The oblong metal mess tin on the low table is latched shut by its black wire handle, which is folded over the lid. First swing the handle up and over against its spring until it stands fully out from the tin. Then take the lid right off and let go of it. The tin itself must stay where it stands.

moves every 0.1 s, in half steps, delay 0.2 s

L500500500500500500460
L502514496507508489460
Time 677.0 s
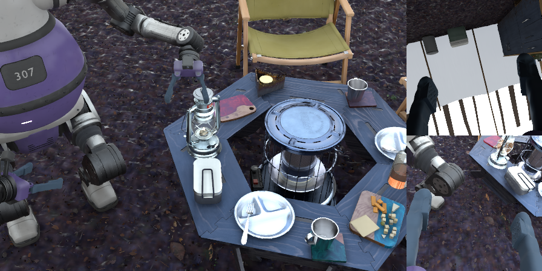C542 R382743482545546576586502448100e287716478 L480719532496538408600500496100e424708638

L507536489521520472460
L510552483528528463465
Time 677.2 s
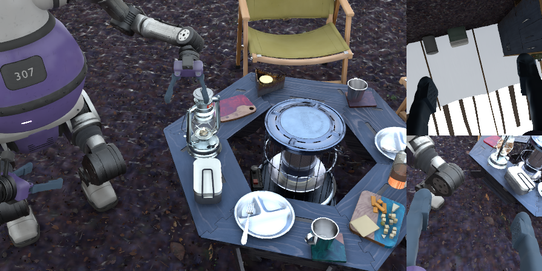C542 R382743481545546576586502448100e287716478 L480720532496539408600499495098e424708638

L512562483530530459500
L512568483530530459500
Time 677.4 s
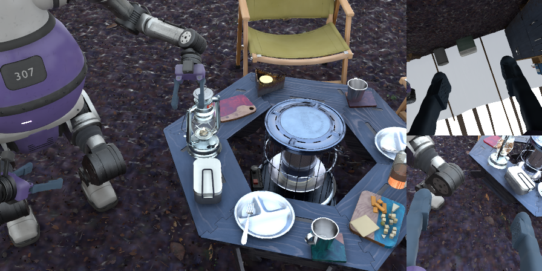C542 R382743481545546576586502448100e287716478 L481724531493548413598487485055e429707638

L510574483530530461500
L510578483532530463500
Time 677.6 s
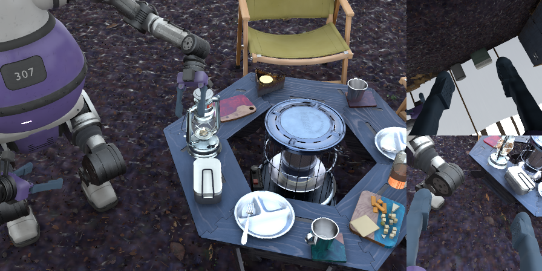C542 R382743482545546576586502448100e287716478 L482732529492559420593475472055e436705636

L509580487534530465500
L509582489535532467500
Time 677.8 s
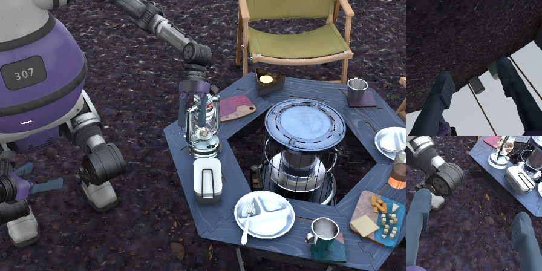C542 R382743482545546576586502448100e287716478 L483740527492569428584466458055e442704634

L509582491537534469500
L511580495539534474500
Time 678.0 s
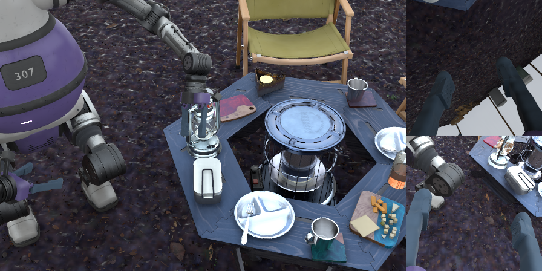C542 R382743482545546576586502448100e287716478 L484749525494579439573462443055e449703631

L510578499540534478500
L510574501540532482500
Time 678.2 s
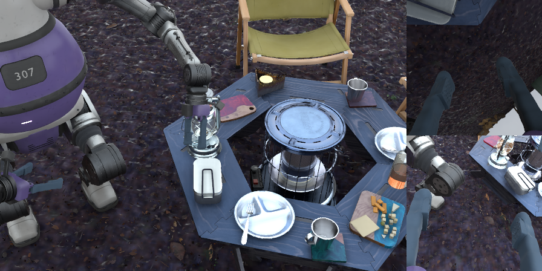C542 R382743482545546576586502448100e287716478 L485759524496588452561464429055e454702625

L510568501540528486500
L510558501537526488500
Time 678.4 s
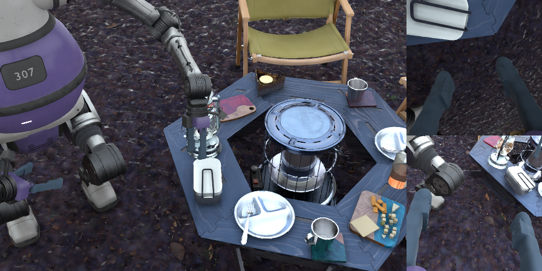C542 R382743482545546576586502448100e287716478 L487767524498594467548472417055e458703618

L508550503535524491500
L506534503524516496500
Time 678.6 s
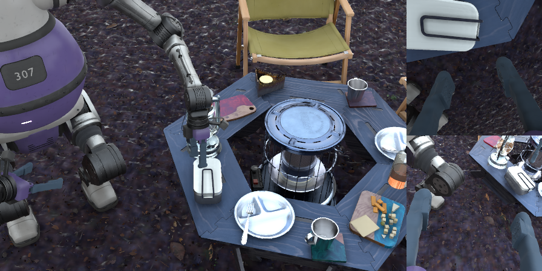C542 R382743482545546576586502448100e287716478 L488775524499598482537483409055e461705610

hold
hold
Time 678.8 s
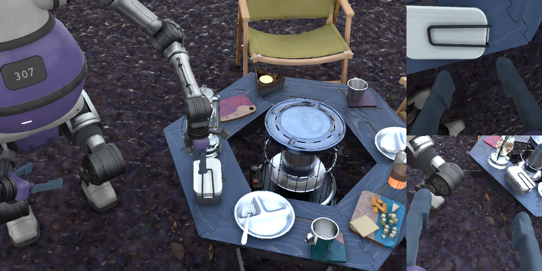C542 R382743482545546576586502448100e287716478 L489780525501600494529494404055e462706603

hold
R500506500 L500506500
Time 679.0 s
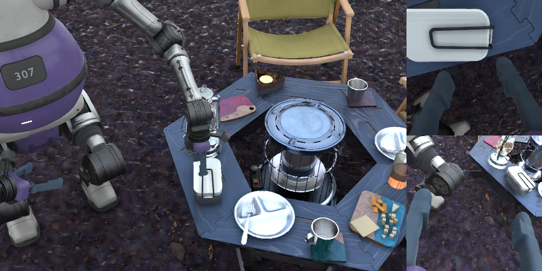C542 R382743482545546576586502448100e287716478 L489781525501600496528496404055e462706600

R500520500e500518500 L500520500e500518500
R500534500e500536500 L500534500e502534500
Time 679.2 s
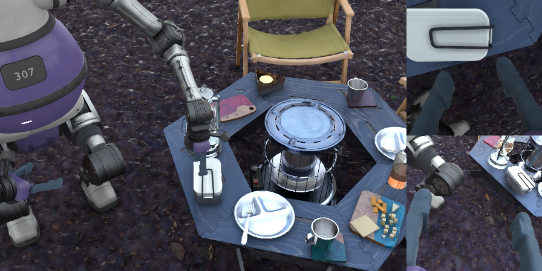C542 R382743481545546576586502448100e287716478 L489781525501600496528496404055e462706600

R500538500e498542500 L500538500e502542502
R500530500e498534500 L500530500e502534502
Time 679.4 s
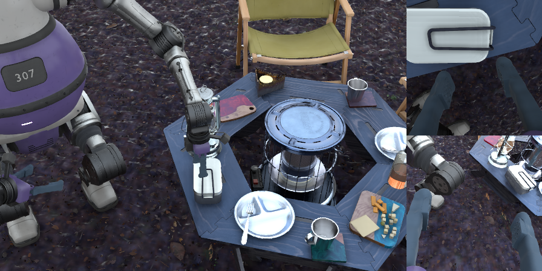C542 R382746482545546576586502448100e287717478 L489784525501600496528496404055e462708600

R500516500e500518500 L500516500e500518500
hold
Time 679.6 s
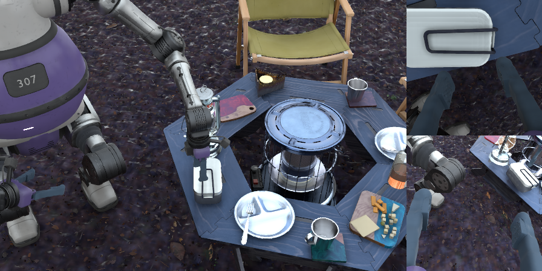C542 R382750482545546576586502448100e287722478 L489788525501600496528496404055e462713600

hold
hold
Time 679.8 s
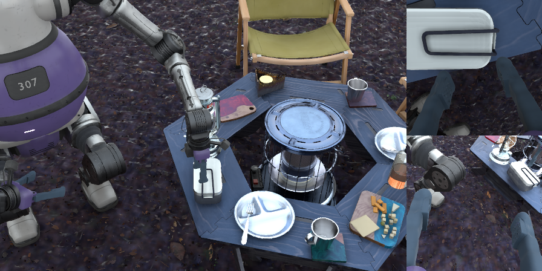C542 R382751482545546576586502448100e287724478 L489789525501600496528496404055e462715601

hold
L496522500
L494546499
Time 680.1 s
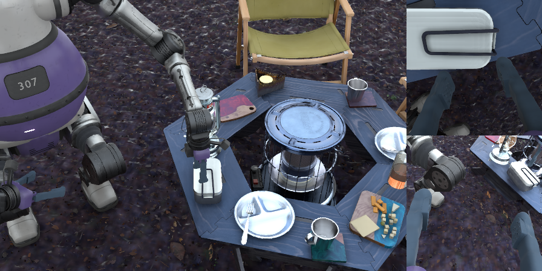C542 R382751481545546576586502448100e287724478 L489789525501600496528496404055e462715600

L494556499500502498500
L496552500
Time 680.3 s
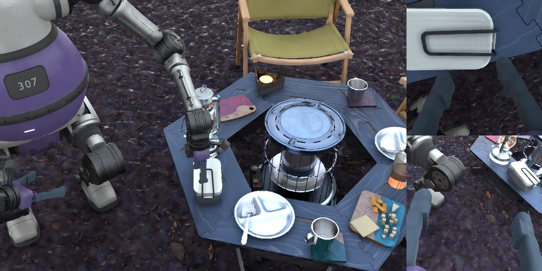C542 R382751482545546576586502448100e287724478 L489790525501600496528495404055e462715600

L498542502
L498532502
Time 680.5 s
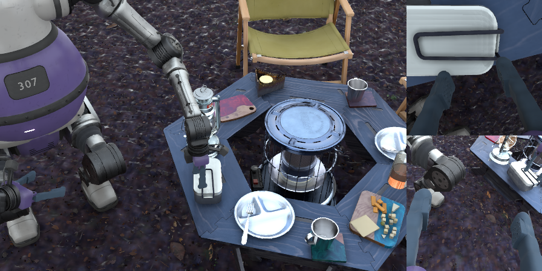C542 R382751482545546576586502448100e287724478 L488797524501600496527496404055e460717598

L496528504
L495538508
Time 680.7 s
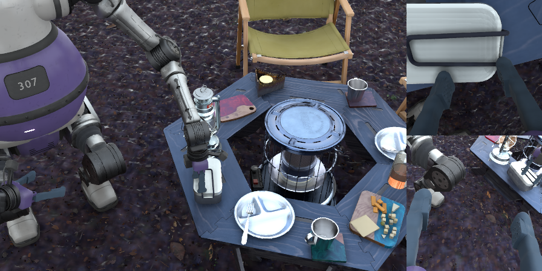C542 R382751482545546576586502448100e287724478 L488801525501600496527496404055e458719596

L493540507
hold
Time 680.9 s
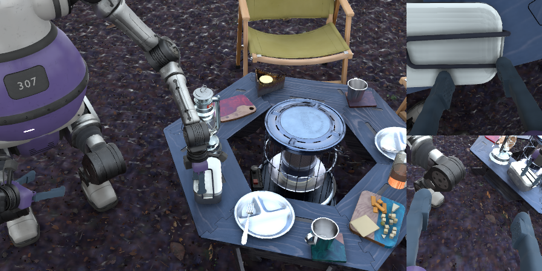C542 R382751482545546576586501448100e287724478 L487802524502600495527494404055e458719596

hold
hold
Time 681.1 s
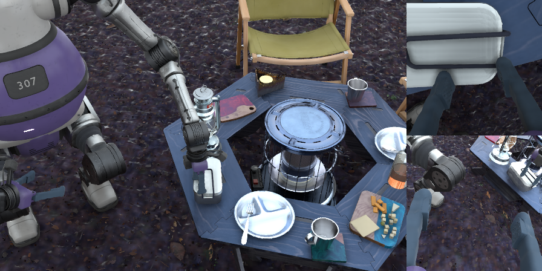C542 R382751482545546576586501448100e287724478 L487803524503600494527493404055e458719597

L493540505506500505508
L496540504
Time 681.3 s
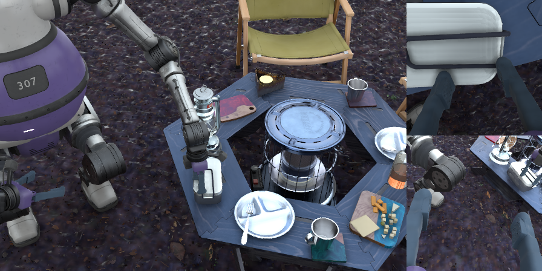C542 R382751482545546576586501448100e287724478 L488803524503600494527493404055e458719597

L496540502
hold
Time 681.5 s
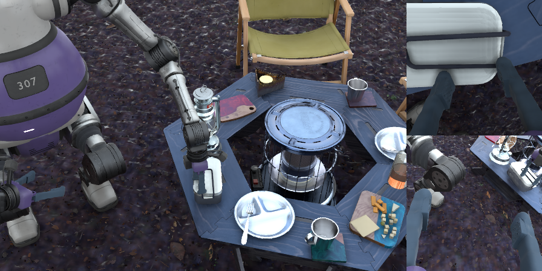C542 R382751482545546576586501448100e287724478 L488803524502600494527493404055e458719597

L493540507
hold
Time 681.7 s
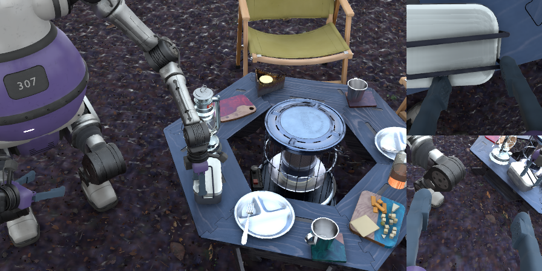C542 R382751482545546576586501448100e287724478 L488803523502600494527494404065e458719596

hold
hold
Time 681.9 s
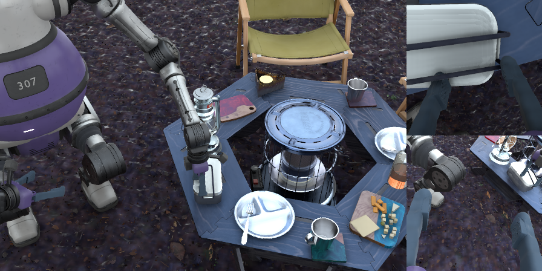C542 R382751482545546576586501448100e287724478 L488803523502600494526494404065e458719595

L497510506
L500484502504494502500
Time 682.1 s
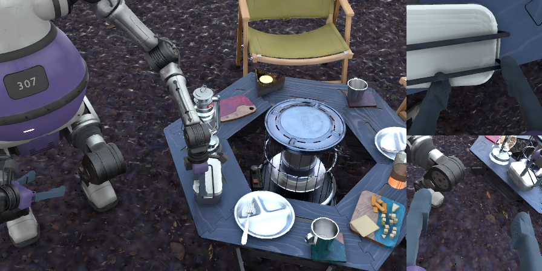C542 R382751482545546576586501448100e287724478 L488803523502600494526494404065e458719595

L502474500500472504500
L504474500495448506500
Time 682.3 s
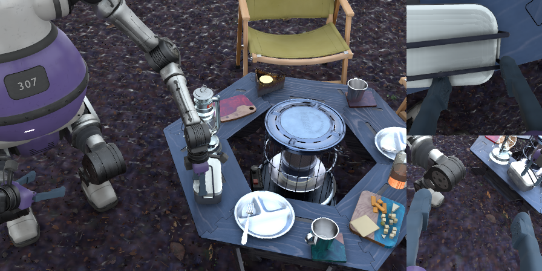C542 R382751482545546576586502448100e287724478 L488802524501600495527495404063e458719595

L505486507495440508500e493504513
L511492509495438508500e491504513
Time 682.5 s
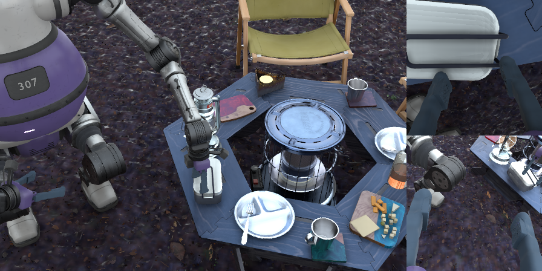C542 R382751482545546576586502448100e287724478 L488799523500600494541495409063e458719596

L515494512495438508500e487506513
L515498514493438507500e483508514
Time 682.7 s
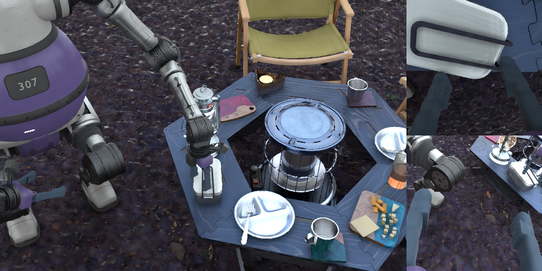C542 R382751482545546576586502448100e287724478 L489798524499600493556495417063e457720598

L514502517493438505500
L514506519495438506500
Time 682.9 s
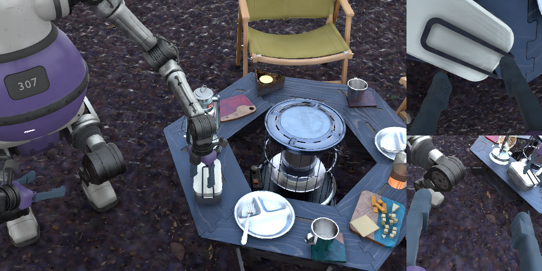C542 R382751482545546576586502448100e287724478 L490797525498600491574495433063e456720599

L514510521495440508500
L514512523495444508500
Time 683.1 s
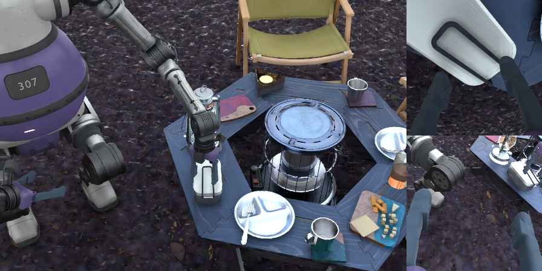C542 R382751481545546576586502448100e287724478 L492797527499599488588495453063e453721601

L510514525495454506500
L505516527496466502500
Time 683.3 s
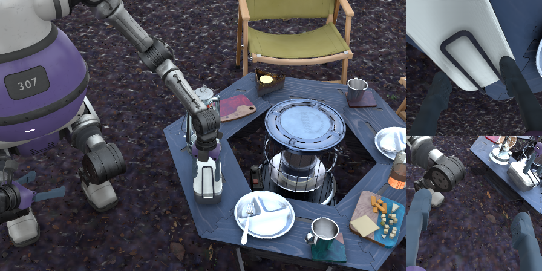C542 R382751482545546576586502448100e287724478 L494798530499599485598498480063e451723602

L502512516498482500500
hold
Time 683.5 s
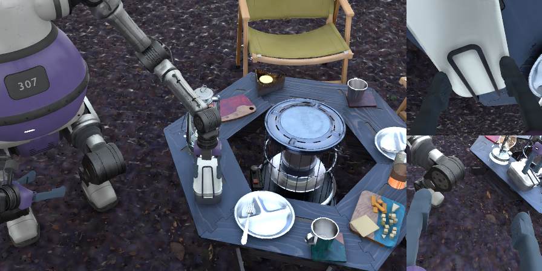C542 R382751482545546576586502448100e287724478 L495800533500599483600500497063e448724603

hold
L500500500
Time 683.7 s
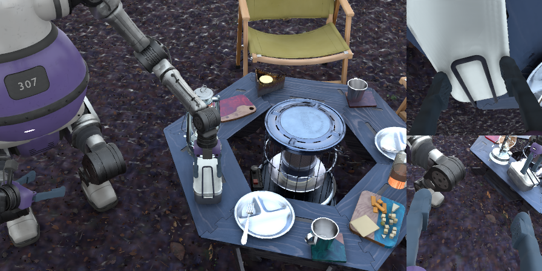C542 R382751482545546576586502448100e287724478 L495801535500598482600500502063e447725605

L500502500500500500472
L500510504
L497516506
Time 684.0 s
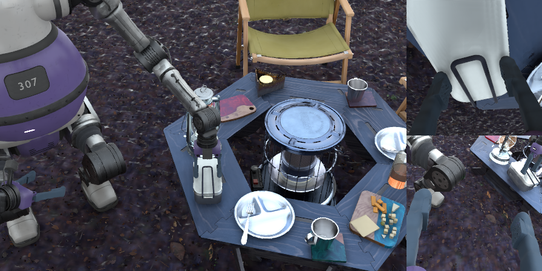C542 R382751482545546576586502448100e287724478 L495801534500598482600500502063e447725605

L498506502
L500494496498500500500
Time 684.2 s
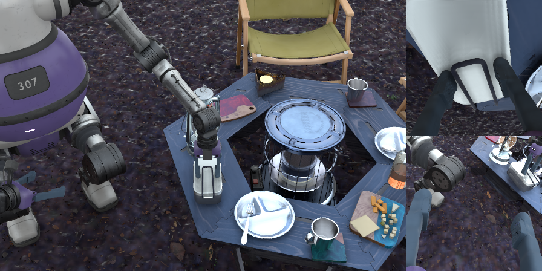C542 R382751482545546576586502448100e287724478 L495802535500598482600500502037e447725604

L501482490494500499500
L501472486492500501500
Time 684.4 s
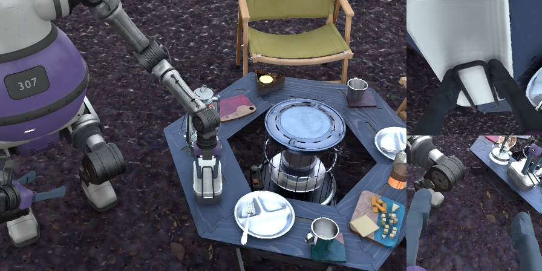C542 R382751482545546576586502448100e287724478 L494803535500598482600500502035e446725605

L500464478490500501500e507494509
L501460468488500499500
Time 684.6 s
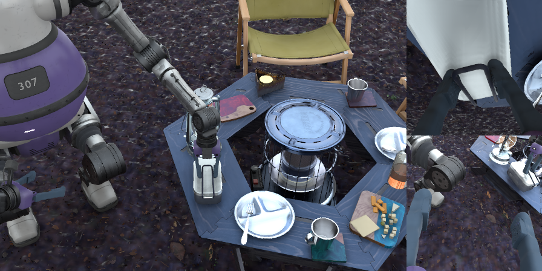C542 R382751482545546576586502448100e287724478 L495800534501598480600500502035e446725605

L500462460488500501500
L501468454486500501500
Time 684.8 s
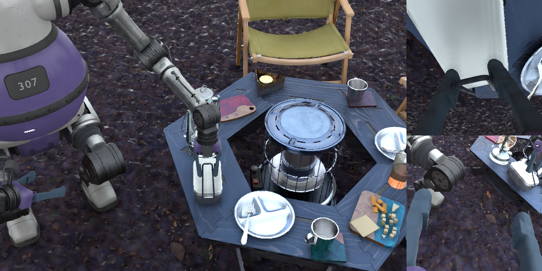C542 R382751482545546576586502448100e287724478 L495796531501597476600500502035e447724606

L499474448486500499500
L499482444486500501500
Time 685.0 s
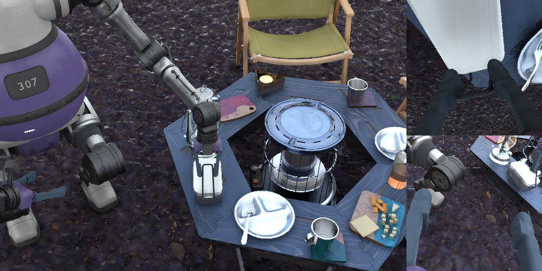C542 R382751482545546576586502448100e287724478 L495792526500596471600500502035e447724605

L500492442486500501500
L500500440488500499500
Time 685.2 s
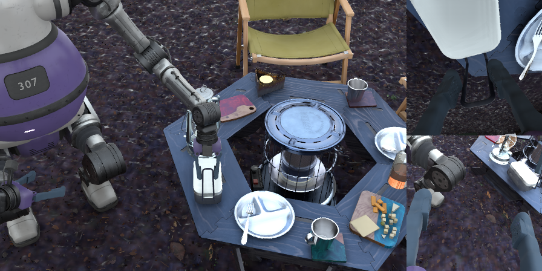C542 R382751482545546576586502448100e287724478 L495789520501594466600500502035e447725603

L500510440488500499500
L502518442486500501500
